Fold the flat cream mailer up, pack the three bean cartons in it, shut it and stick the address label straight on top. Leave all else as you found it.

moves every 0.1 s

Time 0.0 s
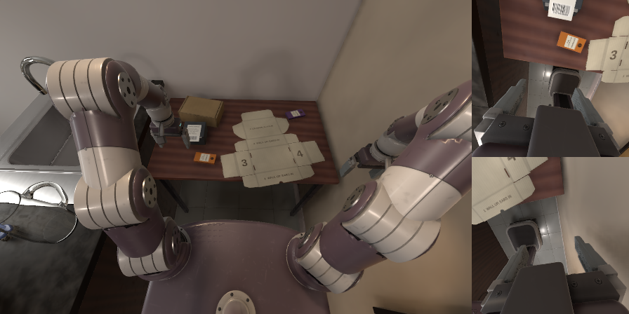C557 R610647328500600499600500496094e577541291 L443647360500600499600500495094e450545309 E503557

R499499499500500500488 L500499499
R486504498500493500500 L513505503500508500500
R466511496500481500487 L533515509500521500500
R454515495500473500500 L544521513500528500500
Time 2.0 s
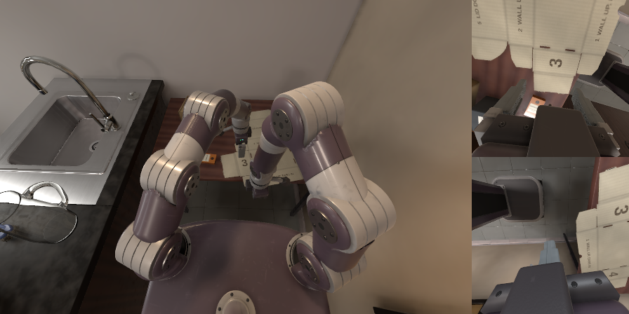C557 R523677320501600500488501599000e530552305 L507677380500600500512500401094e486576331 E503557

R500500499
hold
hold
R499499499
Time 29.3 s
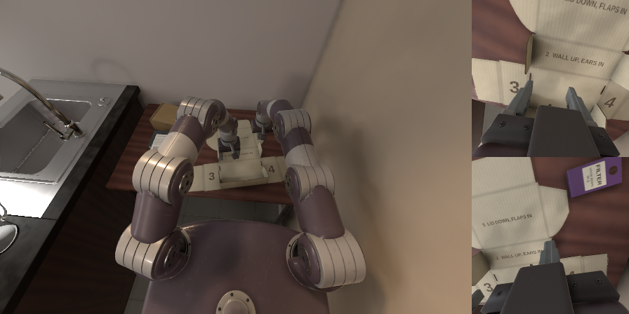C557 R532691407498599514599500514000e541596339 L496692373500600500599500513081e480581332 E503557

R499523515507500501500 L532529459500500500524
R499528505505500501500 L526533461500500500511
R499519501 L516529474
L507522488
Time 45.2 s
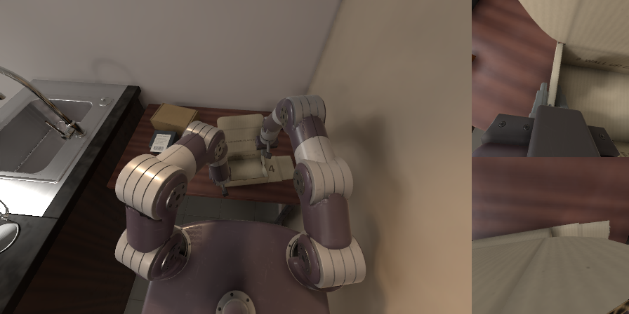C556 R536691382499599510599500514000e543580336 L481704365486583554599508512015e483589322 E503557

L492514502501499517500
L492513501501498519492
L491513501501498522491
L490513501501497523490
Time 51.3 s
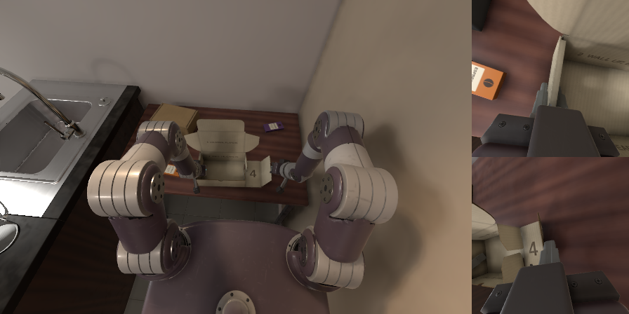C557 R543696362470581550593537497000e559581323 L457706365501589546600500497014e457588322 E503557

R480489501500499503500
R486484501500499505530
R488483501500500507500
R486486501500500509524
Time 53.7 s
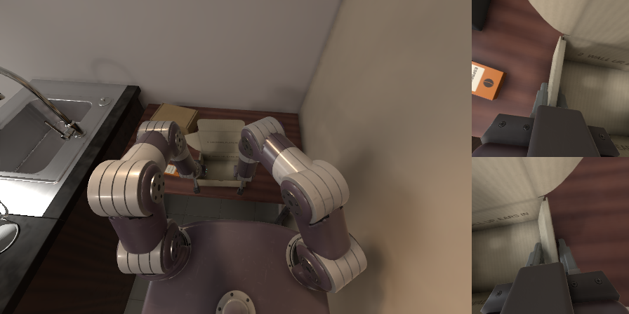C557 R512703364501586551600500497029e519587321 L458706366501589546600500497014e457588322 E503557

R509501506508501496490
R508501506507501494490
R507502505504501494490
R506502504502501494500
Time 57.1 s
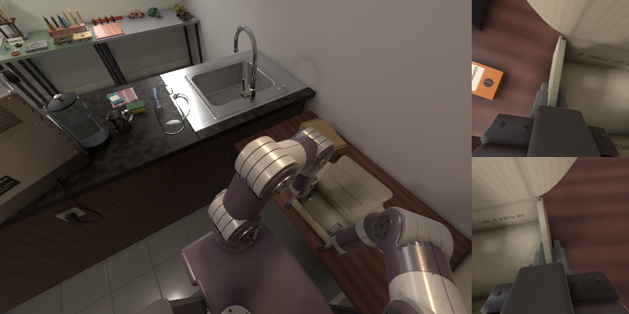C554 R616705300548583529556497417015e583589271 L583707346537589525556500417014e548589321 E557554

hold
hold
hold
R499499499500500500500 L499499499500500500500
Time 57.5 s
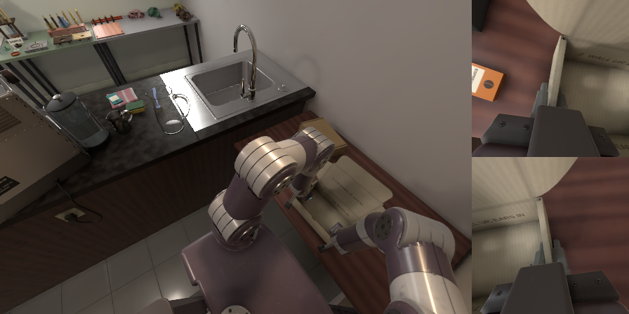C554 R616705300548583529556497417014e582590271 L584707347538589526556500417014e548589321 E557554

hold
hold
R500500499500500499508
R500500499
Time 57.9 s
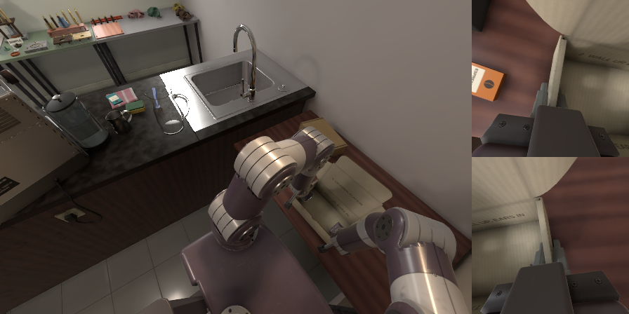C554 R615705300547583530556498417014e582589270 L583707346538589525556500417014e547588321 E557554

R500500499499500499532 L500500499500500500532
hold
hold
hold
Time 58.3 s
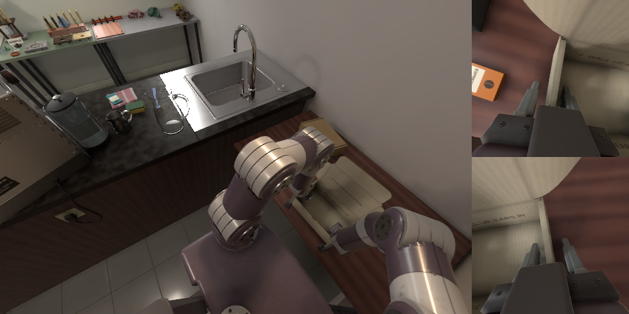C554 R615705300548583529556497417046e582589271 L583707346537589525556500417046e547588321 E557554

R501500499500500497500
R501499498500501495500
R500500499
hold
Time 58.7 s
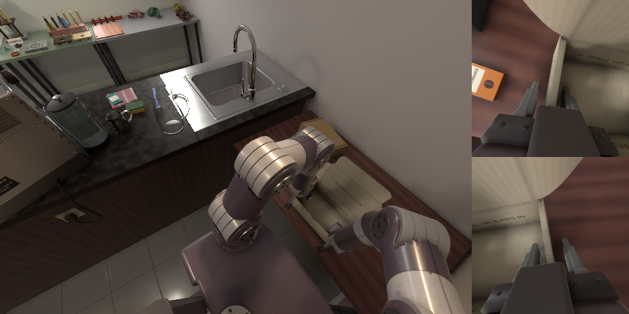C554 R615704300551581528555495417046e581590272 L583707346537589525556500417046e547588321 E557554

R499502498500500502500 L500499499
R498503495498499510500 L500498498501500499500
R497501495498498516500 L500494497
R497491498501497518500 L500487498499500503500
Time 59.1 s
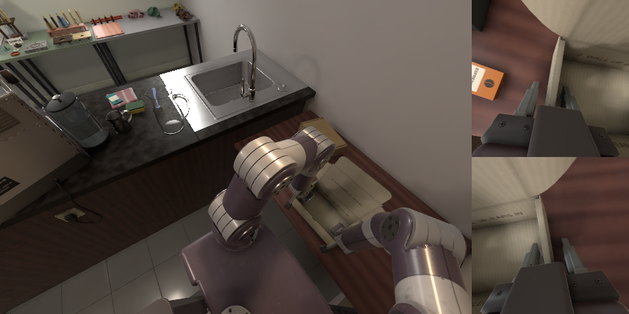C554 R615705299539588527557500418046e585587269 L583706346538589526556500417046e547587320 E557554

R497482500502495520500 L500481498496500507500
R499478498497496518500 L499479499493500511500
R502478495489500512500 L499478499491500514500
R500477499486501511500 L500477500489500516500
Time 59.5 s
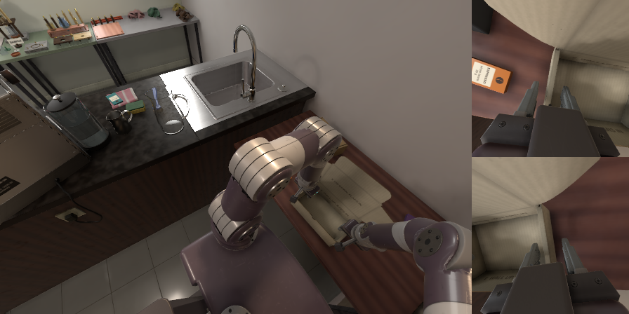C554 R614696298515596522559509420046e589579261 L583697346524596517556500417046e547578320 E557554

R499474501484501513500e501493501 L500475501487500519500e510484507
R500472499482503514505 L499472502487502520505
R507481482488512510500 L489481511492512514500
R516496463496522504505 L478495522497525506505
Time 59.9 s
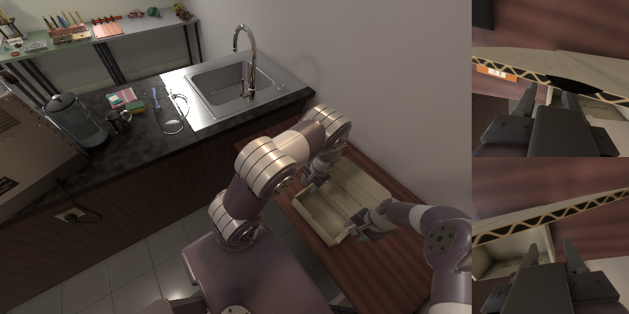C554 R615686295499600500550500414051e590575259 L581686348500600500549500413051e549573323 E557554

R520503455499527501500 L472503527500531502500
R521504455500528500504 L472503528501531500504
R524504459500528499500 L472503526500531500500
R527505463499528500504 L472504523500532501504
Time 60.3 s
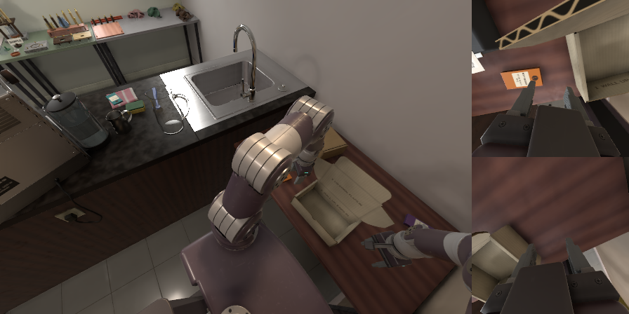C554 R626688277498600500510501401060e598573250 L569688360499600499504499400058e543574331 E557554

R532505470499528500500 L474504516501532501500
R537505475500528499500 L476504508501532500500
R540504480500528499500 L477504499501531500500
R544504485500529500506 L478503491501531500506
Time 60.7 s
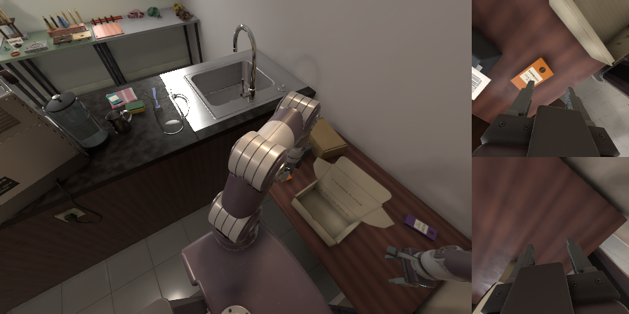C554 R641690266498600501468500405064e608577243 L558690364499600500457500410062e537573335 E557554

R547504490500529500500 L479503482501532500500
R549504492500528499503 L481504475500532500500
R550505493500528499500 L482504469500531501500
R547504495500526499500 L483503465500531501505
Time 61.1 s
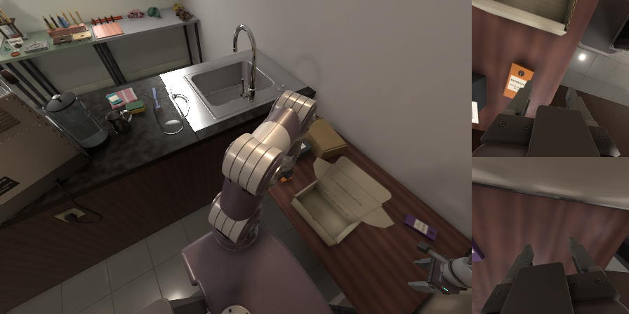C554 R662693262497600501431499428073e618588239 L550692354499600501419500441068e534571331 E557554

R531502497500517499500 L483503463500531500500
R511500498 L483503465500529500500
R501499500500501498500 L488502478500519500500
L495501492
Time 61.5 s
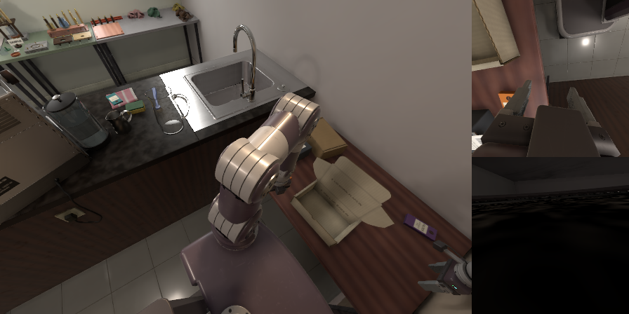C554 R670693262498600501421500439073e621593239 L544693340500600502402500478073e533568327 E557554

hold
hold
hold
hold
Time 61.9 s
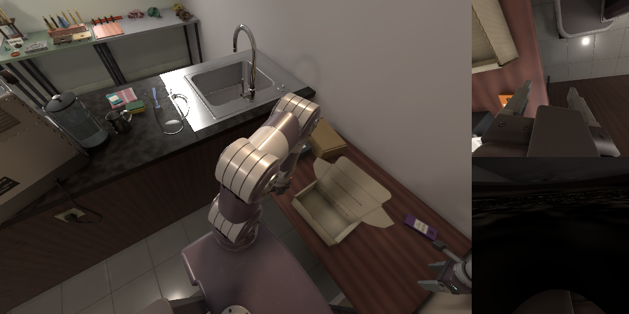C554 R670693262499600501421500439073e621593239 L543694340500600502402500478073e533569326 E557554

R499498499
R498497499 L499499500
hold
hold
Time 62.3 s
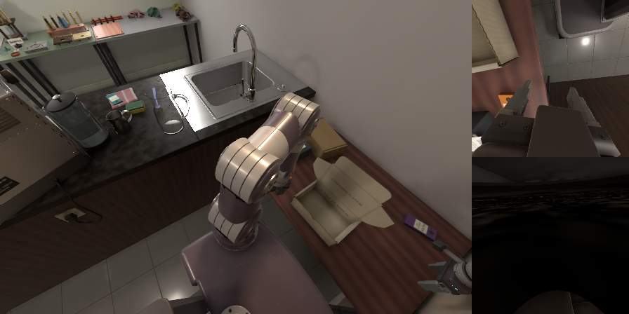C554 R670693262499600501421500439073e621593239 L543693340500600502402500478073e533569327 E557554

hold
B503500502
B512501509
B526501520
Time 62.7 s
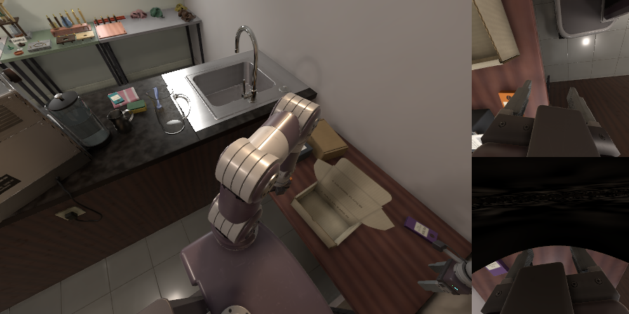C554 R671692262499600502421501439073e622593238 L545693341500600502402500478073e535569327 E557554

R502501502 B539502530
B547503536
B551504539
B551503538
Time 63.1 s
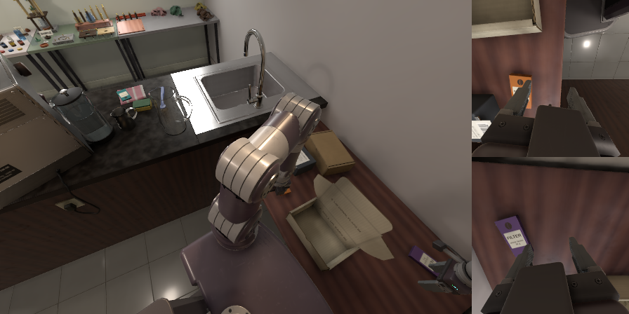C554 R670693262499600501421500439073e618593235 L543694340499600502402500478073e532569324 E557554

B545503534
B536502528
B523501518
hold
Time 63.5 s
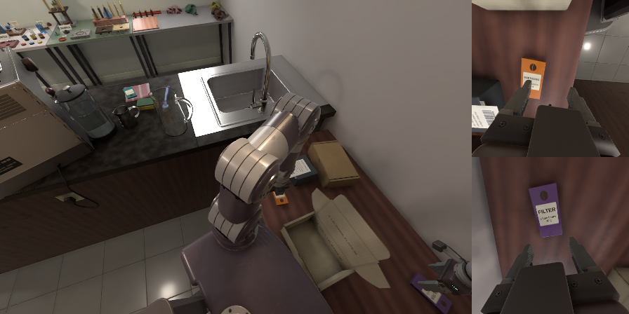C554 R669693261499600501421500439073e619592237 L542694339499600501402500478073e531568325 E557554

hold
hold
hold
hold
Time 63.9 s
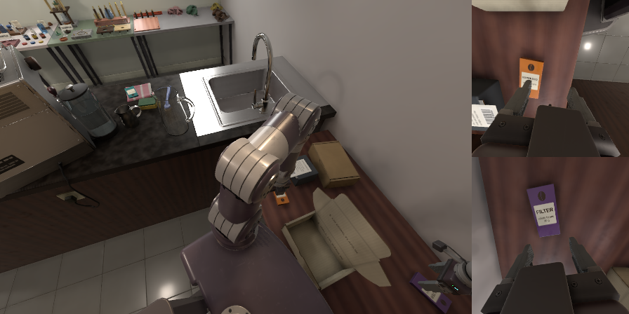C554 R671693262499600501421500439073e622593239 L544693340500600502402500478073e534569327 E557554

hold
hold
hold
hold
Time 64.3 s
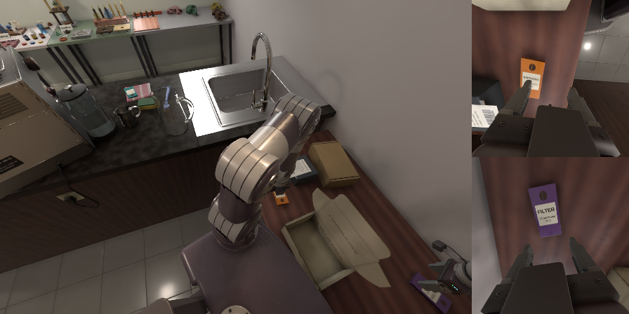C554 R670693262499600501421500439073e621593239 L543693340500600502402500478073e533569327 E557554

hold
R513499480499500499500 L521499513499500500500
R524499462499501499500 L539498524
R518501472 L529498515499501500500
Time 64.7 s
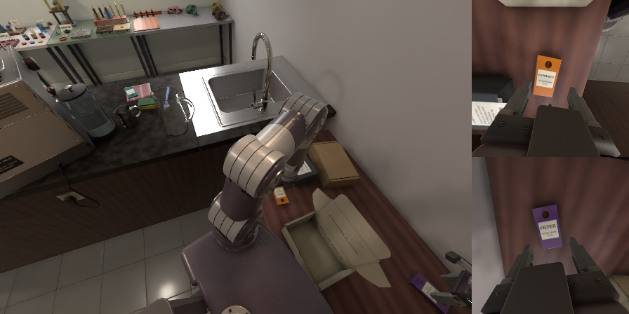C554 R677693252500600501420500440073e623594234 L554693346499600500402499478073e538570328 E557554

L510498504
L499498500500500499500
R497497500 L497499500
hold
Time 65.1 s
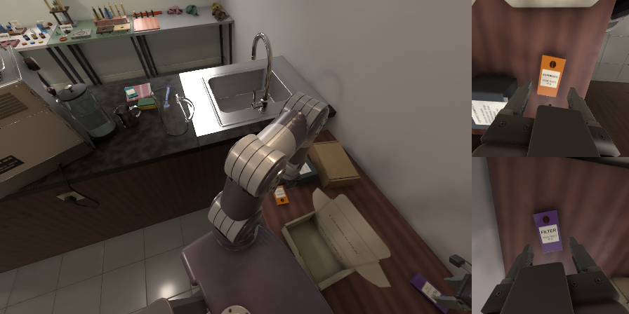C554 R677693251500600500420500440073e624595233 L555693346500600500402500479073e539570329 E557554

hold
hold
R500500500 L500500499
hold
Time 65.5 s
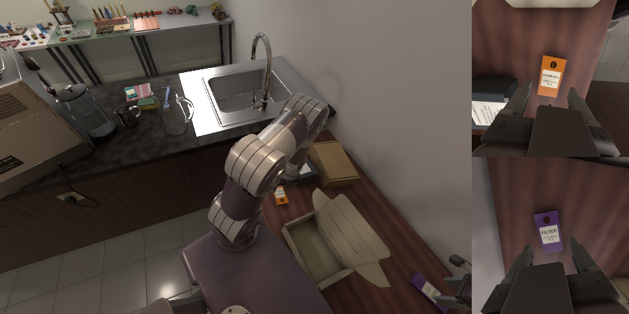C554 R677693251500600500420500440073e624595233 L555693346500600500402500479073e539570329 E557554

hold
hold
R501515499 L500515500
R502531499 L500530500
R501534499 L500532500
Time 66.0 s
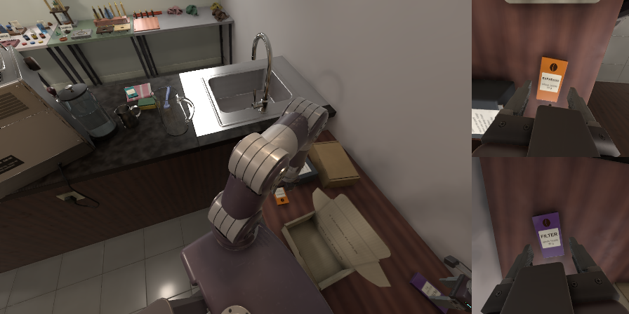C554 R678700251500600500420500440073e626602233 L555700347500600500402500479073e541576332 E557554

R500527499 L500527499
R499516499 L499517499
R499507499 L498507499
L498502499
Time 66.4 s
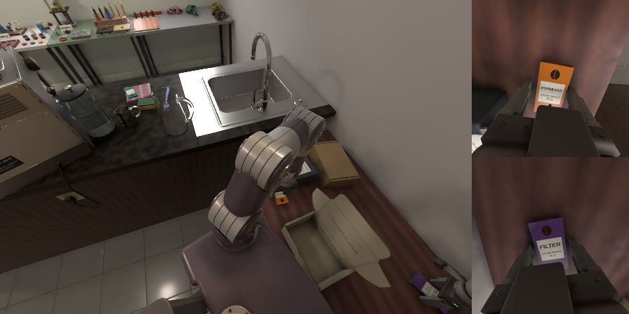C554 R678708251500600500420500440073e626609233 L555708346500600500402500479073e543584334 E557554

hold
R499499500
R499500500500500500497 L500499500500500500497
hold
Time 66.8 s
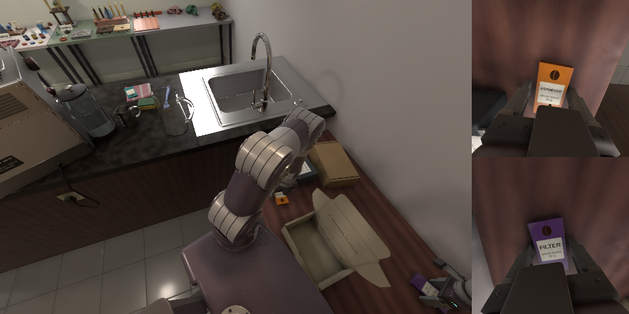C554 R678709251500600500420500440073e626609233 L555709346500600500402500479072e543584334 E557554

hold
L499499500500500499497
hold
R499498500500500500497 L499499500500500500497
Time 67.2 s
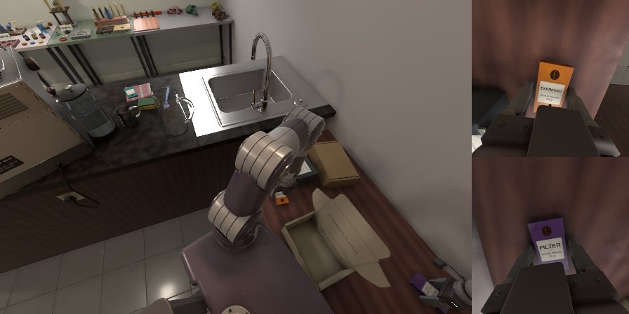C554 R678709251500600500420500440070e626609233 L555709347500600500402500479067e543584334 E557554

hold
R499499499500500500497 L499499499500500500497
hold
R499499500500500500497 L499499499500500500497
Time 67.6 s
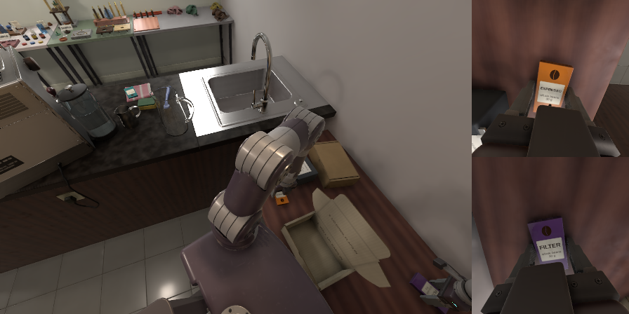C554 R678709251500600500420500440064e626609233 L555708346500600500402500479061e543584334 E557554

R499499500
R499499500500500499497 L500500500500500500497
hold
R499499499500500500497 L499499500500500500497
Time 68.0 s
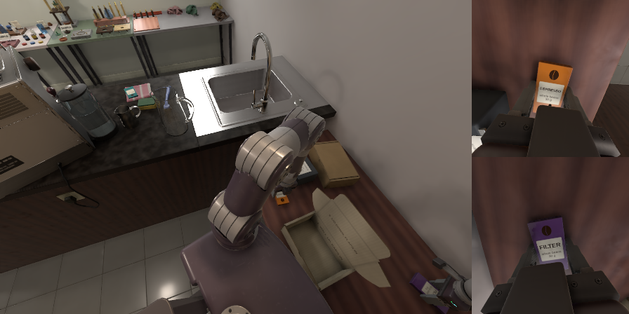C554 R678709251500600500420500440058e626609233 L555709347500600500402500479056e543584334 E557554

hold
R499499500500500500497
hold
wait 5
R499498499
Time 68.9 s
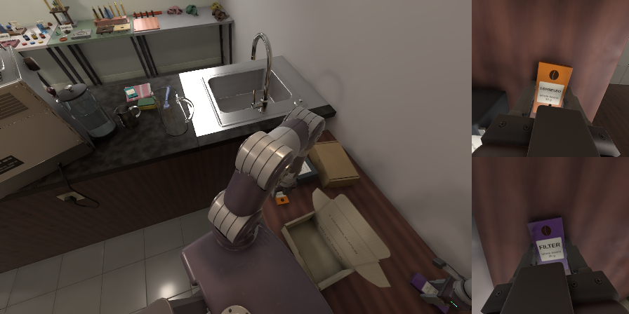C554 R678709251500600500420500440055e626609233 L555708347500600500402500479055e543584334 E557554

hold
hold
hold
R493478496500493500500 L499473500500496500500
R485460492500485500500 L499447499500491500500
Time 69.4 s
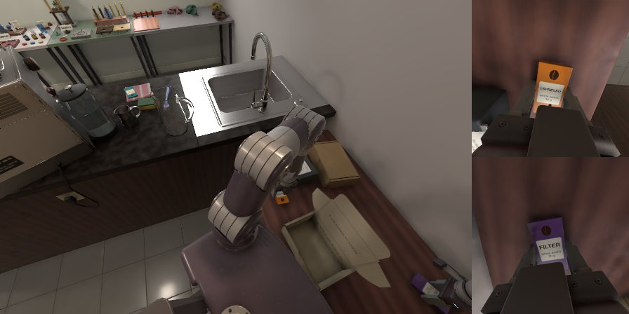C554 R677705250500600500423500436055e625604232 L554704346500600500403500476055e541580332 E557554

R472464484500478500500 L495442496500488500500
R461478478499473500500 L493452492500486500500
R458485476499470500500 L498471482500480500500
R457487476499469501500 L503489470499474500500
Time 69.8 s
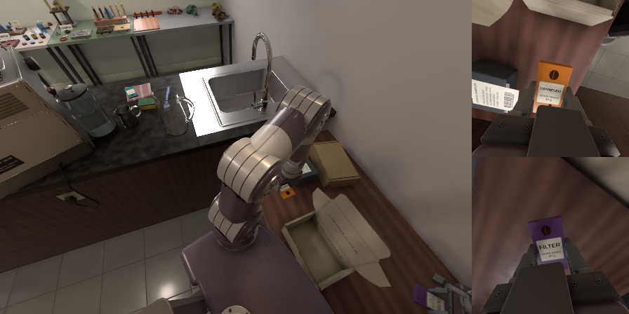C554 R663694242501600500454501411055e619584229 L554684342500600501411501454055e536562324 E557554

R457487476499469501500 L509498464499472500500
R455486474499469501500 L515500461499471500500
R455486474500469501500 L517500460499470500500
R455487475500469501500 L518500460499470499500
